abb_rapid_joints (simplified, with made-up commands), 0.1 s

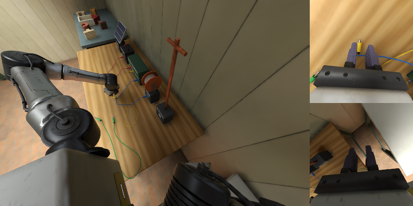R joints 121 10 -94 138 98 -94 150, 296 -30 337, 43 -21 -88, -44 -90 0, 23. L joints 78 117 -117 119 54 -70 135, 125 643 62, -19 34 -92, 87 49 0, 23. Torso joints 503. Base. Head 63 57. Camera 192 62 679, 25 48 -84, 89 -45 0
T_ROB_R: MoveAbsJ [121.1,10.4,-93.9,137.8,98.3,-93.8,150.3], v10, fine, tool0;
T_ROB_R: g_MoveTo 22.8;
T_ROB_L: MoveAbsJ [78.4,116.7,-117.5,119.1,54.5,-69.8,134.8], v10, fine, tool0;
T_ROB_L: g_MoveTo 22.8;
Set_torso [503.5];
Set_base [0.0,0.0,0.0];
Set_head [63.0,57.3];

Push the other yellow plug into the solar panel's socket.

T_ROB_L: MoveAbsJ [78.9,114.6,-121.4,116.7,54.0,-67.1,139.0], v200, fine, tool0;
